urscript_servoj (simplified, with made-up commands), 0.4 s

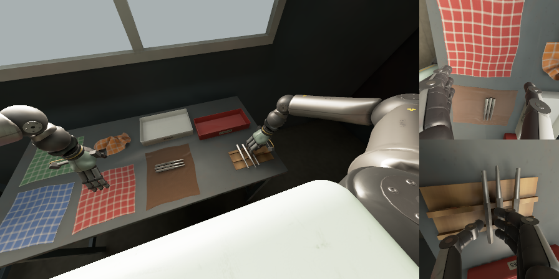R joints 77 70 -105 97 -58 3 27, 450 -394 872, 0 21 -98, 2 98 21, 19, tips 0 -19 145, 23 18 147, 0 17 147, -23 17 146. L joints 109 54 -126 106 -67 5 -41, 498 339 986, 1 0 -100, 100 0 1, 126, tips 0 76 145, 23 -74 147, 0 -74 147, -23 -74 147. Torso joints 832. Base. Head -18 54. Camera 125 -23 1549, 56 -18 -81, -31 -95 0
right: servoj([1.3444, 1.2223, -1.8286, 1.6979, -1.0143, 0.0508, 0.4704])
right: rq_move(217)
right: set_thumb([0.000, -0.019, 0.145])
right: set_index([0.023, 0.018, 0.147])
right: set_middle([0.000, 0.017, 0.147])
right: set_ring([-0.023, 0.017, 0.146])
left: servoj([1.9081, 0.9468, -2.2067, 1.8485, -1.1709, 0.0832, -0.7122])
left: rq_move(0)
left: set_thumb([0.000, 0.076, 0.145])
left: set_index([0.023, -0.074, 0.147])
left: set_middle([0.000, -0.074, 0.147])
left: set_ring([-0.023, -0.074, 0.147])
set_torso([0.832])
set_base([0.000, 0.000, 0.0000])
set_head([-0.3154, 0.9410])

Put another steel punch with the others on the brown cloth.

right: servoj([1.3437, 1.2195, -1.8280, 1.7015, -1.0142, 0.0465, 0.4742])
right: rq_move(218)
set_base([0.000, 0.000, 0.0001])
